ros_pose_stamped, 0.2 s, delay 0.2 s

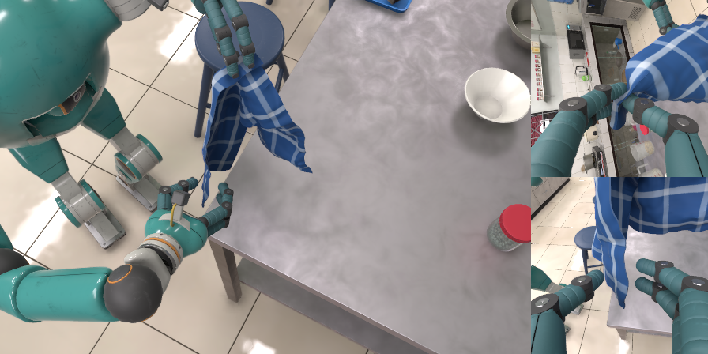R 559 60 973, -38 78 -50, 90 44 0, 34, tips 0 -26 145, 12 26 146, -12 25 147. L 525 178 1165, 86 -31 -40, -38 13 -92, 0, tips 0 11 144, 12 0 147, -12 -12 144. Camera 852 -93 1723, -29 29 -91, 70 72 0
right_pose: {position: {x: 0.5589, y: 0.0604, z: 0.9733}, orientation: {x: -0.460, y: -0.734, z: -0.265, w: 0.423}}
right_gripper: {position: 0.0340}
right_thumb: {thumb_x: 0.0000, thumb_y: -0.0257, thumb_z: 0.1452}
right_index: {index_x: 0.0115, index_y: 0.0258, index_z: 0.1462}
right_middle: {middle_x: -0.0115, middle_y: 0.0250, middle_z: 0.1466}
left_pose: {position: {x: 0.5248, y: 0.1784, z: 1.1653}, orientation: {x: -0.484, y: 0.683, z: -0.449, w: 0.312}}
left_gripper: {position: 0.0000}
left_thumb: {thumb_x: 0.0000, thumb_y: 0.0107, thumb_z: 0.1436}
left_index: {index_x: 0.0115, index_y: 0.0002, index_z: 0.1468}
left_middle: {middle_x: -0.0115, middle_y: -0.0121, middle_z: 0.1435}

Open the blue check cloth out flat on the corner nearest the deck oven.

right_pose: {position: {x: 0.5576, y: 0.0627, z: 0.9721}, orientation: {x: -0.453, y: -0.739, z: -0.265, w: 0.423}}
right_gripper: {position: 0.0215}
right_thumb: {thumb_x: 0.0000, thumb_y: -0.0193, thumb_z: 0.1452}
right_index: {index_x: 0.0115, index_y: 0.0195, index_z: 0.1462}
right_middle: {middle_x: -0.0115, middle_y: 0.0171, middle_z: 0.1466}
left_pose: {position: {x: 0.5246, y: 0.1782, z: 1.1655}, orientation: {x: -0.484, y: 0.683, z: -0.448, w: 0.312}}
left_thumb: {thumb_x: 0.0000, thumb_y: 0.0035, thumb_z: 0.1408}
left_index: {index_x: 0.0115, index_y: 0.0103, index_z: 0.1418}
left_middle: {middle_x: -0.0115, middle_y: -0.0127, middle_z: 0.1435}
